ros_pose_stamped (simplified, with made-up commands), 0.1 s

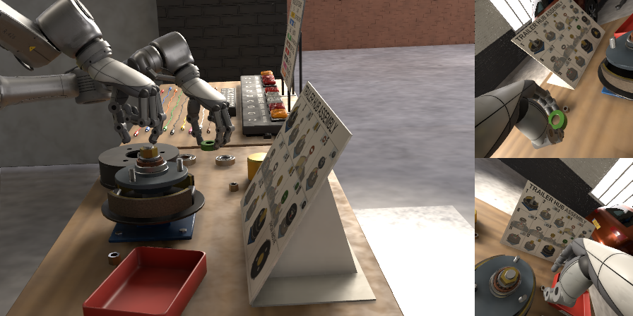R 594 -73 210, 0 0 -100, 96 -27 0, 21, tips 14 24 134, 17 75 135, 7 47 79, -11 44 70. L 697 230 110, -1 0 -100, -87 50 0, 35, tips 14 -25 134, 25 -76 135, 7 -76 135, -11 -46 60. Base. Camera 789 -1104 487, -2 95 -30, 100 1 -4
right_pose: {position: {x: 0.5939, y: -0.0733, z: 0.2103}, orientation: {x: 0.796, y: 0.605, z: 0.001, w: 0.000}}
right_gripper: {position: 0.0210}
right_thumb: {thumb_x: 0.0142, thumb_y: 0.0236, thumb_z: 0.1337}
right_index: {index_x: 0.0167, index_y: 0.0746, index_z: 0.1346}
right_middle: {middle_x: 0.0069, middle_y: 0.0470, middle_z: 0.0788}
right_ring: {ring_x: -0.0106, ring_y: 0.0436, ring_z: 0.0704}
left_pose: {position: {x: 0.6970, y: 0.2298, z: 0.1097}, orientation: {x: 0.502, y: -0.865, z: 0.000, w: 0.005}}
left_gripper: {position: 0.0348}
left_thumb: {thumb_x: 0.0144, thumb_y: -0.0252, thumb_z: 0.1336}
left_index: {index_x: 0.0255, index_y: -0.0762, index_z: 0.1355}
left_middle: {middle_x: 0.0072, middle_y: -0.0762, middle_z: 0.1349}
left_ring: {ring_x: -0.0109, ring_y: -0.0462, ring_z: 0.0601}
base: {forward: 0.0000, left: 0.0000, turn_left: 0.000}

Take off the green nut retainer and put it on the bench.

right_pose: {position: {x: 0.5929, y: -0.0208, z: 0.2144}, orientation: {x: 0.853, y: 0.522, z: 0.000, w: 0.000}}
right_gripper: {position: 0.0257}
right_thumb: {thumb_x: 0.0135, thumb_y: 0.0215, thumb_z: 0.1341}
right_index: {index_x: 0.0161, index_y: 0.0798, index_z: 0.1349}
right_middle: {middle_x: 0.0063, middle_y: 0.0470, middle_z: 0.0804}
right_ring: {ring_x: -0.0106, ring_y: 0.0435, ring_z: 0.0703}
left_pose: {position: {x: 0.7079, y: 0.2530, z: 0.0622}, orientation: {x: 0.502, y: -0.865, z: 0.001, w: 0.003}}
left_gripper: {position: 0.0198}
left_thumb: {thumb_x: 0.0145, thumb_y: -0.0387, thumb_z: 0.1305}
left_index: {index_x: 0.0246, index_y: -0.0692, index_z: 0.1342}
left_middle: {middle_x: 0.0069, middle_y: -0.0694, middle_z: 0.1330}
left_ring: {ring_x: -0.0108, ring_y: -0.0457, ring_z: 0.0603}
